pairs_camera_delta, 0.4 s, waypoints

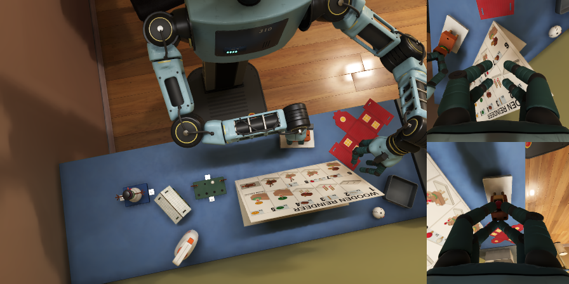R 287 -29 1037, 25 17 95, 6 -98 16, 6, tips 18 -10 132, 19 12 132, -19 6 131, -19 -6 131. L 456 60 904, -19 37 91, 67 72 -16, 17, tips 18 17 131, 19 -16 131, -19 -17 131, -19 16 131. Base. Camera 1869, 0 -18 -98

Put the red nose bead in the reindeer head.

R: position x=+0 y=-1 z=-5 grip=+7 thumb thumb_x=+0 thumb_y=-4 thumb_z=+0 index index_x=+0 index_y=+5 index_z=+0 middle middle_x=+0 middle_y=+4 middle_z=+0 ring ring_x=+0 ring_y=-5 ring_z=+0 | L: position x=+0 y=+0 z=+0 grip=-1 index index_x=+0 index_y=+0 index_z=+0 middle middle_x=+0 middle_y=+0 middle_z=+0 ring ring_x=+0 ring_y=+1 ring_z=+0
